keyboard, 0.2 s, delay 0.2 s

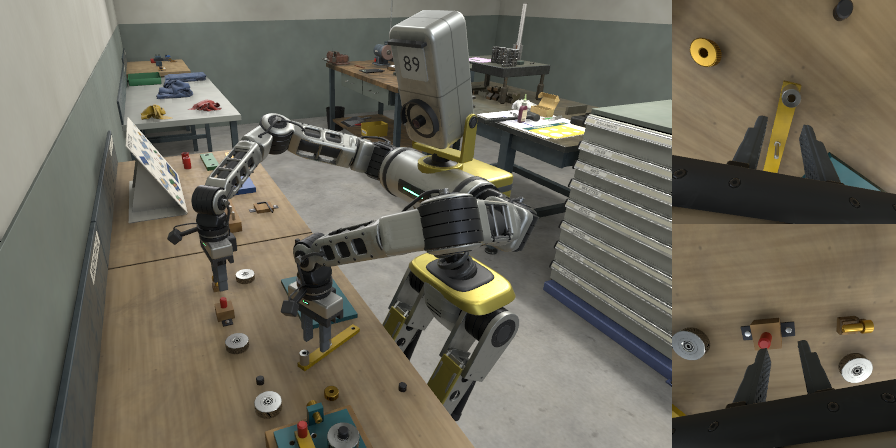R -276 608 925, 0 100 0, -48 0 87, 32. L -44 642 755, 0 100 -1, -72 0 69, 38. Base. Camera 690, 0 44 90, 100 0 0

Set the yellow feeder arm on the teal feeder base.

L> d1 f10
